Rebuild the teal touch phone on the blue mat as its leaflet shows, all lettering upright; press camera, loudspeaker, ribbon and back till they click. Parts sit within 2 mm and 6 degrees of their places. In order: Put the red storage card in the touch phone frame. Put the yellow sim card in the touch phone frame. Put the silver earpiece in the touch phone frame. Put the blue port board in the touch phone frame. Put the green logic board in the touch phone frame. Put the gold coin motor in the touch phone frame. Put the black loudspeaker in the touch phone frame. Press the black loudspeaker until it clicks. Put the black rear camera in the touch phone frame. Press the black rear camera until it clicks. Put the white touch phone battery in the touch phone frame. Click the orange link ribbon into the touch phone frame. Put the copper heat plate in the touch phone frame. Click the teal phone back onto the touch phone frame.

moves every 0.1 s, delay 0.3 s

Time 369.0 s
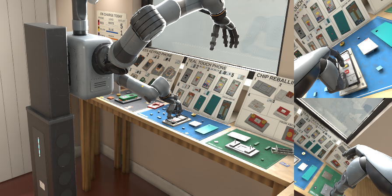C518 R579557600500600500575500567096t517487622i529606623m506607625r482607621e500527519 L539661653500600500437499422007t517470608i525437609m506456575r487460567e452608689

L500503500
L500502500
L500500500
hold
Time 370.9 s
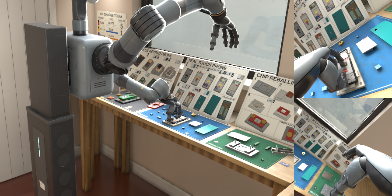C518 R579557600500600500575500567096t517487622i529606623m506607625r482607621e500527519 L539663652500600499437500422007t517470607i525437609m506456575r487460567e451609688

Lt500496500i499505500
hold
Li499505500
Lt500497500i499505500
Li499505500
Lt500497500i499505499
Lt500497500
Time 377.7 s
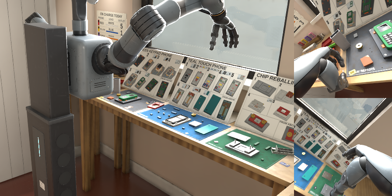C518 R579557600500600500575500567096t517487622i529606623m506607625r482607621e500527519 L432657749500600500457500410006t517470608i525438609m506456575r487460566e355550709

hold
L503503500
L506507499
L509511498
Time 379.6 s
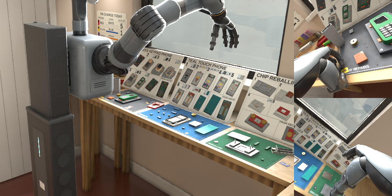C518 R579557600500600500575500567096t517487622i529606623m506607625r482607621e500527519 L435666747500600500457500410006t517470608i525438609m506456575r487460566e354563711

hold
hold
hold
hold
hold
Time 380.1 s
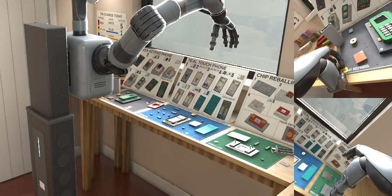C518 R579557600500600500575500567096t517487622i529606623m506607625r482607621e500527519 L435666748500600500457500410006t517469608i525438609m506456575r487460566e354564711

Lt500499500
hold
Lt500495500i500505500
L500501500
Lt500496500i500505500
Lt500502500i500505500
Li500505500
Li500505500
Lt500498500i500500499
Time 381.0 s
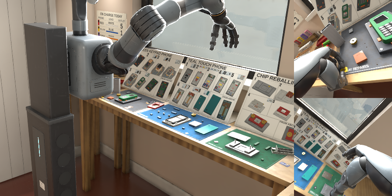C518 R579557600500600500575500567096t517487622i529606623m506607625r482607621e500527519 L435666748500600500457500410000t517465608i525444609m506456575r487460566e354564711

Lt501495499i500501499m500500498r500500498
Lm500500497r500500497
Lt500497499m500500497r500500497
Lt500498500i500501500m500500497r500500497
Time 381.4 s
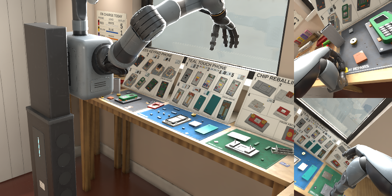C518 R579557600500600500575500567096t517487622i529606623m506607625r482607621e500527519 L435667748500600500457500410000t517466607i524448608m506456575r487460566e354564711

Lt500499500
L500499500t500502500i501495501m500500501r500500501
L500498500t500506501i501490501m500500504r500500504
L500497500t500507501i501489501m500500504r500500505
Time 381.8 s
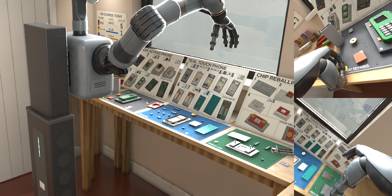C518 R579557600500600500575500567096t517487622i529606623m506607625r482607621e500527519 L435667748500600500457500410000t518463607i524449607m506456571r487460562e354564711

Lm500500503r500500503
L501499502
hold
L501500502
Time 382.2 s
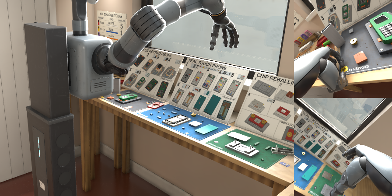C518 R579557600500600500575500567096t517487622i529606623m506607625r482607621e500527519 L435666748500600500457500410005t518468607i525439608m506456574r487460566e354563711

L501500502
hold
hold
hold
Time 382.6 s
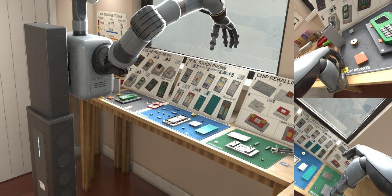C518 R579557600500600500575500567096t517487622i529606623m506607625r482607621e500527519 L435666748500600500457500410007t518470608i525437609m506456575r487460567e354563711

L501500501500501500500
L501501503500503500500
L501502503
L500502501
L500502500
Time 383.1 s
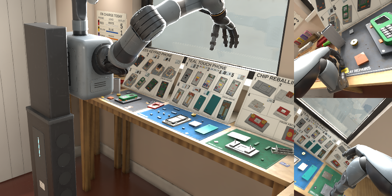C518 R579557600500600500575500567096t517487622i529606623m506607625r482607621e500527519 L435666749500600500456500410007t518470608i525437609m506456575r487460567e354564711

L500503500t499501500
L500502500
hold
Lt500501501
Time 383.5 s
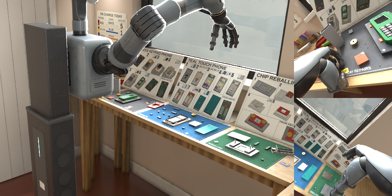C518 R579557600500600500575500567096t517487622i529606623m506607625r482607621e500527519 L435667749500600500455500411007t518470607i525437609m506456575r487460567e354564711

Li500499501
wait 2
Lt500496501i500504501
Li500505500
hold
Lt500498500i500505500
Lt500502500i500501500
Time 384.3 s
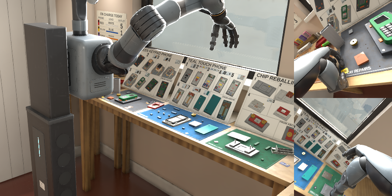C518 R579557599500600500575500567096t517487622i529606623m506607625r482607621e500527519 L436667749500600500455500411006t517470607i525438609m506456575r487460567e354565711

Lt501500499i500503498m500500498r500500498
Lm500500497r500500497
Lt501497499i500503499m500500497r500500497
Lm500500497r500500497
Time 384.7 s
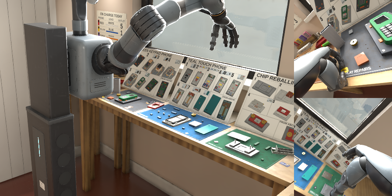C518 R579557599500600500575500567096t517487622i529606623m506607625r482607621e500527519 L436666749500600500455500411002t517467608i525442609m506456575r487460567e354565711

hold
Lt500497500m500500497r500500497
hold
Lm500500497r500499498
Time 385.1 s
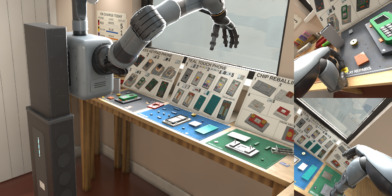C518 R579557600500600500575500567096t517487622i529606623m506607625r482607621e500527519 L436667750500600500455500411002t517468607i525442609m506456572r487460563e354565711

hold
hold
L500500500
L500497500
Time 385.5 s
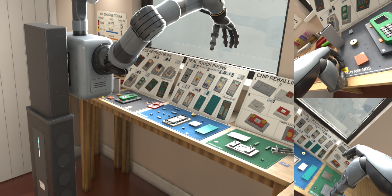C518 R579557599500600500575500567096t517487622i529606623m506607625r482607621e500527519 L436667749500600500455500411002t517467607i525442609m506456568r487459560e354565711

L500493500
L500490500
L500488499
L500487500
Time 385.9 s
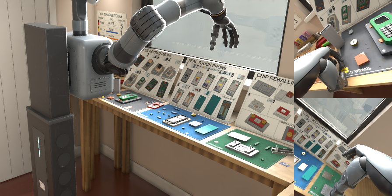C518 R579557600500600500575500567096t517487622i529606623m506607625r482607621e500527519 L436666749500600500455500411002t517467608i525442609m506456567r487459560e354564711

L500487500
L501489500
L500493500
hold
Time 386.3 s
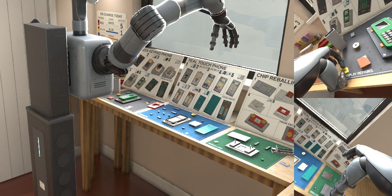C518 R579557600500600500575500567096t517487622i529606623m506607625r482607621e500527519 L436661749500600500455500411002t517467608i525442609m506456567r487459560e354559711

hold
hold
L506491497
L513479493
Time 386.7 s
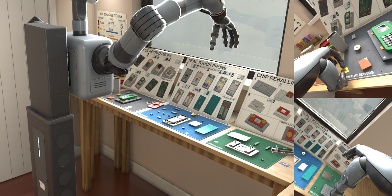C518 R579557600500600500575500567096t517487622i529606623m506607625r482607621e500527519 L436658749500600500455500411002t517467608i525442609m506456567r487459560e354556710

L523466487500501500500
L533458480501502500500
L542465474501502500500
L548478470500502500500t501496498i500504498
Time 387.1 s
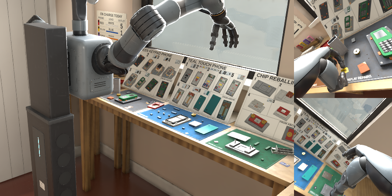C518 R579557600500600500575500567096t517487622i529606623m506607625r482607621e500527519 L439652747500600500455500411002t517467608i525442609m506456567r487459560e355554710

L551490468500503500500
L552497466501503500500e537566521
L552500464501503500500
L553500462
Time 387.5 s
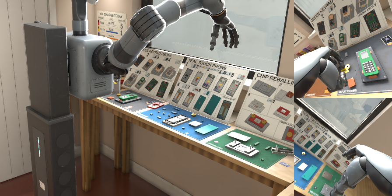C518 R579557599500600500575500567096t517487622i529606623m506607625r482607621e500527519 L459639736501600501452501412002t517467608i525442609m506456567r487459560e358561714

L551500460500502500500
L550500459501503499500e561533502
L549500458501503499500e562526497
L547500457500503499500e561521492
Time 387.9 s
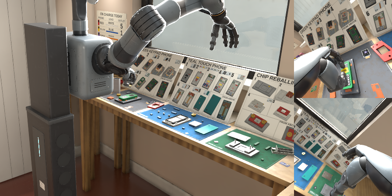C518 R579557600500600500575500567096t517487622i529606623m506607625r482607621e500527519 L481639721500600502449502414002t517467608i525442609m506456567r487459560e377588722

L546500456500502499500e560516487
L545500455501502499500e559512483
L543500453501503499500e556508479
L542500452500503499500e554505475
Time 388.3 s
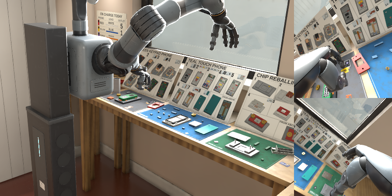C518 R579557600500600500575500566096t517487622i529606623m506607625r482607621e500527519 L503639704501600502445503416002t517467608i525442609m506456567r487459560e404600721

L540500452500503499500e550503472
L538504452e547502468
L535516453500502499500e539503466
L531529457500503499500e531505466
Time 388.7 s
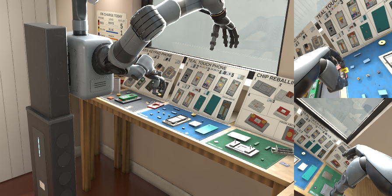C518 R579557600500600500575500566096t517487622i529606623m506607625r482607621e500527519 L522640684502600503442504418002t517467608i525443609m506456567r487459560e429604713

L525538464e522508468
L520541471500502499500e516510471
L514533480e510508478
L508522488e505505486
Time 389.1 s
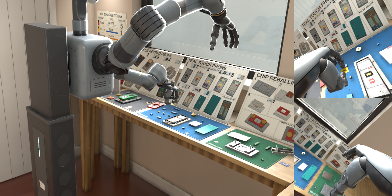C518 R579557599500600500575500566096t517487622i529606623m506607625r482607621e500527519 L537648665502600504440504420002t517467608i525443609m506456567r487459560e447605698

L503511495
hold
hold
hold
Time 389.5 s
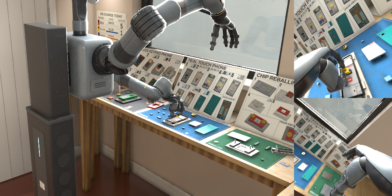C518 R579557600500600500575500567096t517487622i529606623m506607625r482607621e500527519 L543661657502600504439505421002t517468608i525443609m506456567r487459560e453608688

L500501500
L500502500t501497498i500503499
L500504500m500500501
L500504500499501500500r500500501
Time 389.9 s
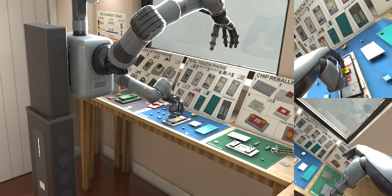C518 R579557600500600500575500567096t517487622i529606623m506607625r482607621e500527519 L543661657503600504439505421002t517468608i525443609m506456567r487459560e453608688

hold
L500502500m500500501
L500502500r500500501
L500502500m500500501
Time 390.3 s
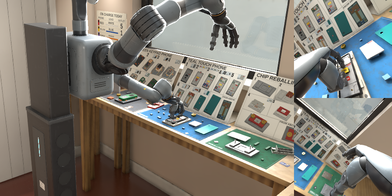C518 R579557600500600500575500567096t517487622i529606623m506607625r482607621e500527519 L543663657503600503438504422002t517467607i525442610m506456568r487459560e452609688

L500501500
hold
hold
L500501499
